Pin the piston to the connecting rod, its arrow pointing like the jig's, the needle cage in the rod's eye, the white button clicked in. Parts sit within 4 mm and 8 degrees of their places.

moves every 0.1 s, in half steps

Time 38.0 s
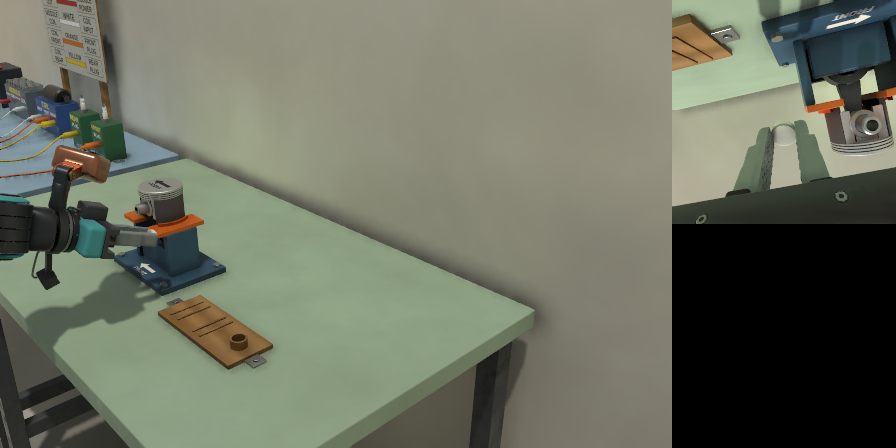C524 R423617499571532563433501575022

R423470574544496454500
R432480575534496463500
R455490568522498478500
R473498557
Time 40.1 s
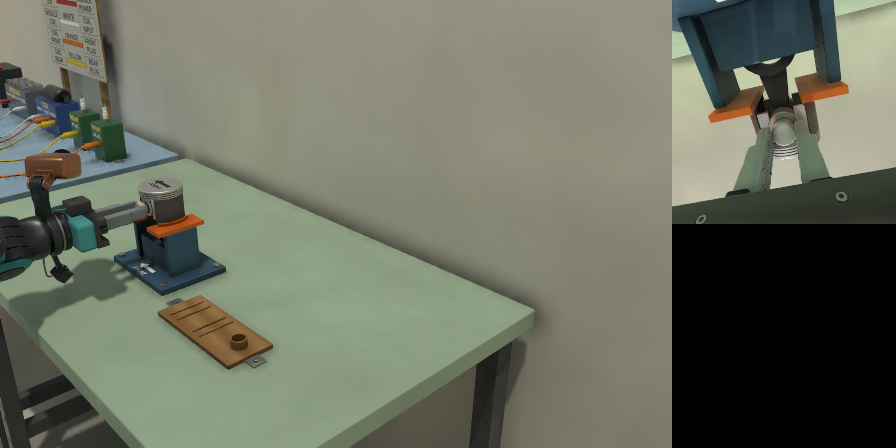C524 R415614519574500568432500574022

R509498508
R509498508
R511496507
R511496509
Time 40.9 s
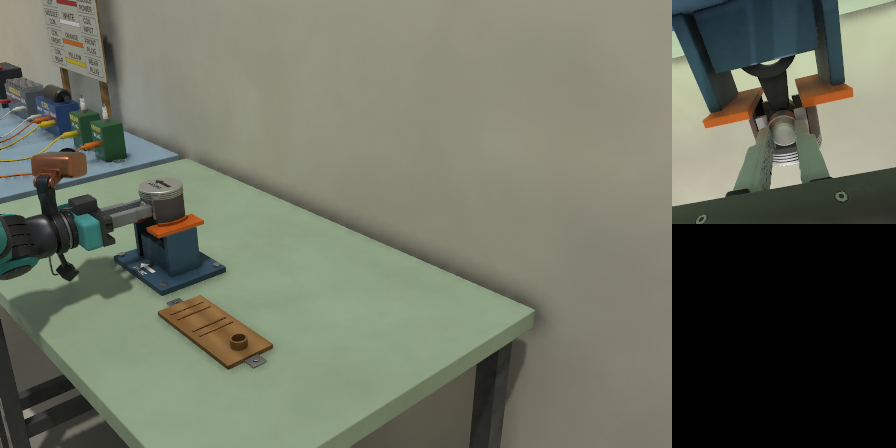C524 R417614521574500568432500574022

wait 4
R496498495
R493498492
hold
R493498492
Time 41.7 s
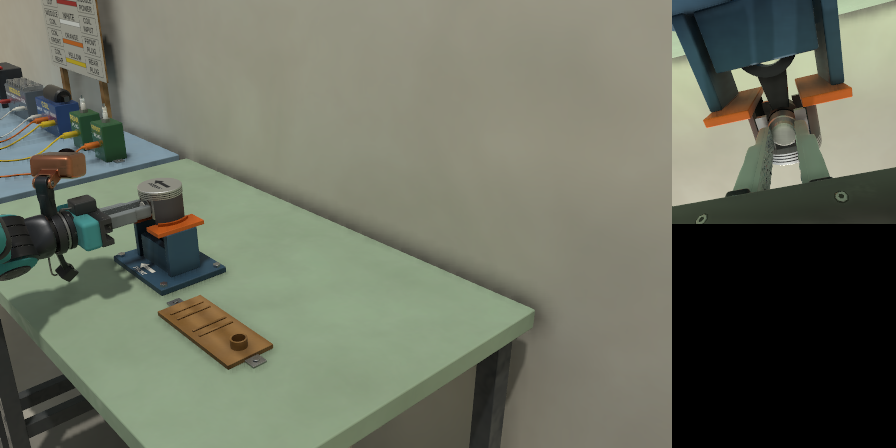C524 R417614520574500568432500574022

hold
hold
R499496498
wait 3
R499498496502500499512
hold
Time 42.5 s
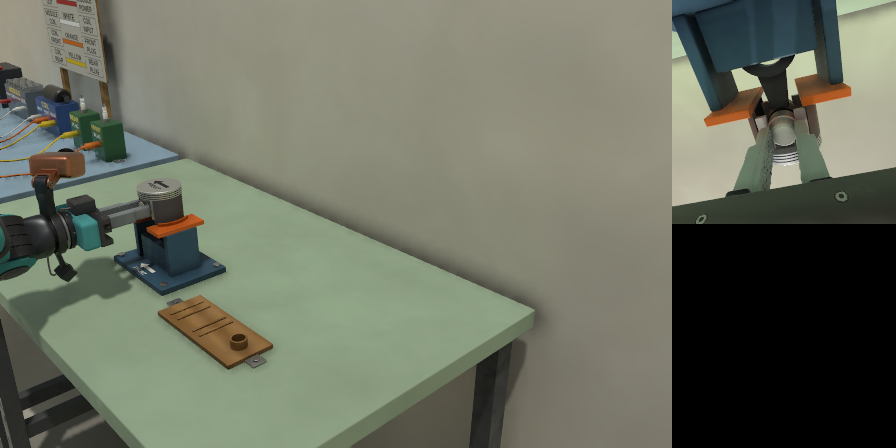C524 R416614520574500568432500574023

hold
R499496498500500500500
R494496496500500500540
R485496486500500500540
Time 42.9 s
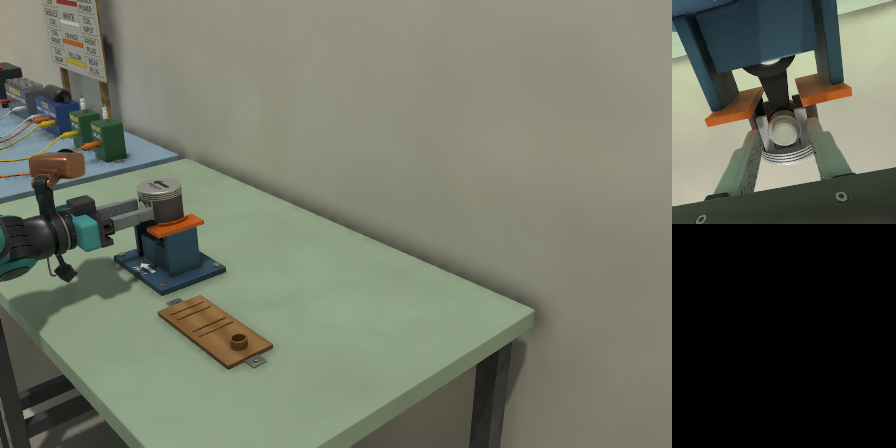C524 R416614520574500568432500574055

R470496472500500500540
R452490457500500500536
R439482444
R436470439
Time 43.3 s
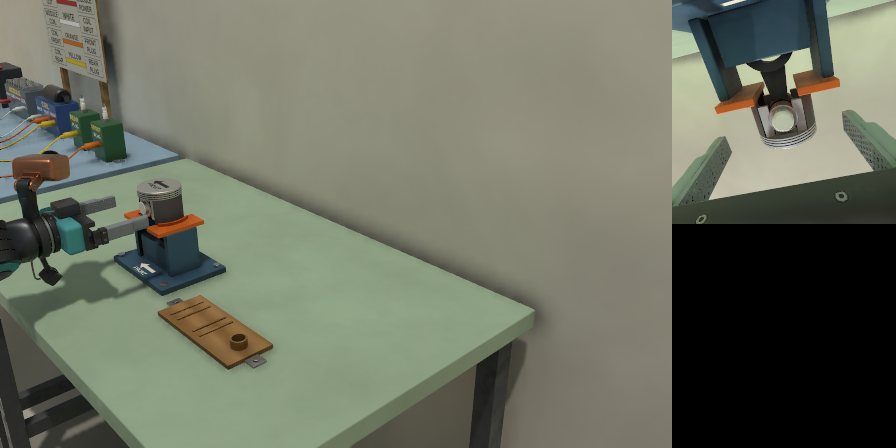C524 R411613515574500568432500574110

R441466444
R454466456
R467476469
R481484481
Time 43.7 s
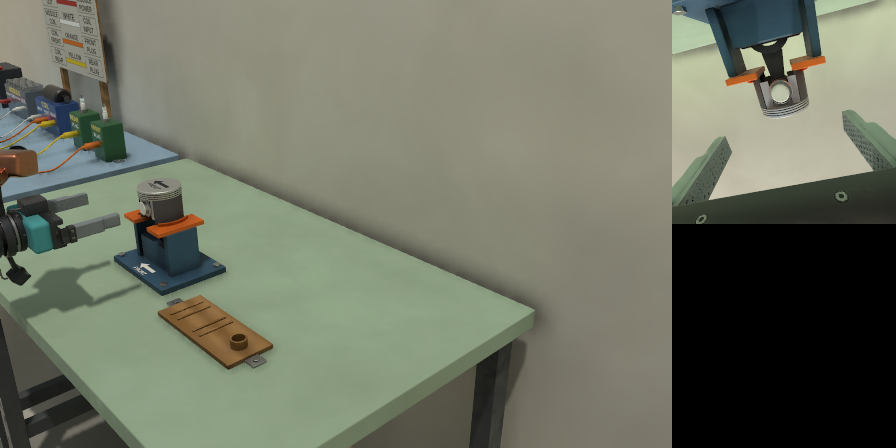C524 R402608507574500568432500574110

hold
hold
hold
hold
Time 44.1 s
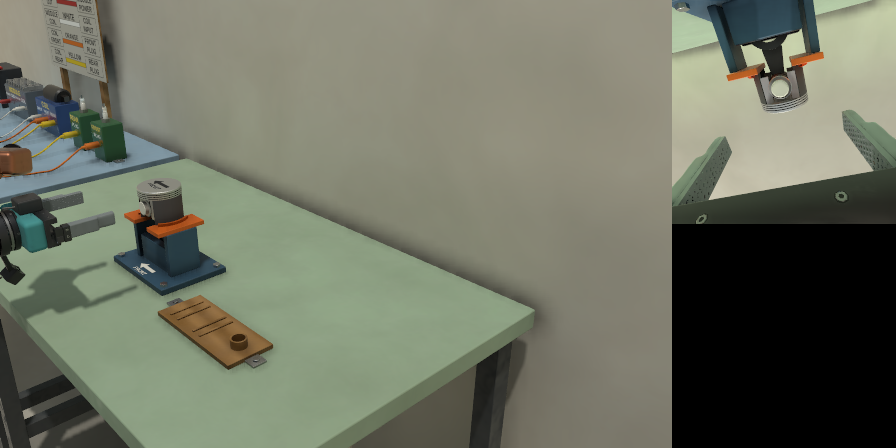C524 R402608506574500568432500574110

hold
hold
hold
hold
